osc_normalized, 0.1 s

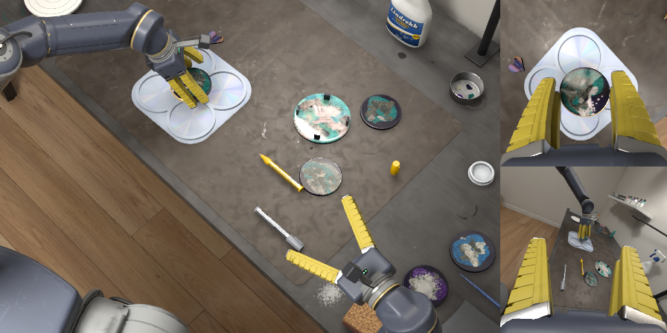R 403 -400 275, 56 82 -7, 79 -51 34, 110. L 770 -33 58, 17 -39 -91, -91 -42 1, 88. Camera -208 -490 1634, 45 16 -88, 29 -96 -2

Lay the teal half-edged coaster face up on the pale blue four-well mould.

[0.000, 0.000, 0.000, 0.000, 0.000, 0.000, -1.00, 0.014, 0.015, -0.036, 0.000, 0.000, 0.000, -0.51]
